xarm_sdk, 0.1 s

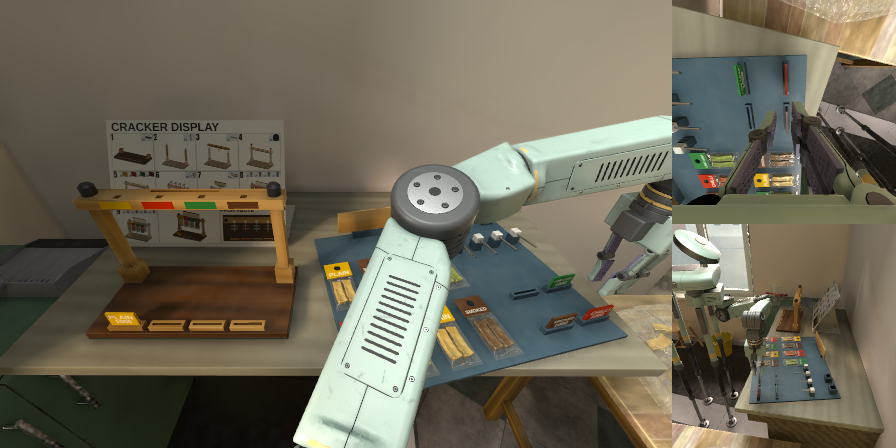R 400 -581 132, 0 0 -100, -99 15 0, 19. Base. Head -20 36. Camera 238 -30 494, 76 -28 -59, -34 -94 0
arm.set_servo_cartesian([400.1, -580.5, 131.7, -180.0, 0.2, -98.8])
arm.set_gripper_position(135)
base.move(0.0, 0.0, 0.0)
head.move(-20.0, 36.0)

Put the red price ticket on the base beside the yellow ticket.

arm.set_servo_cartesian([391.8, -610.1, 109.4, -180.1, -0.3, -98.4])
base.move(0.1, 0.1, 0.0)
head.move(-20.1, 36.0)
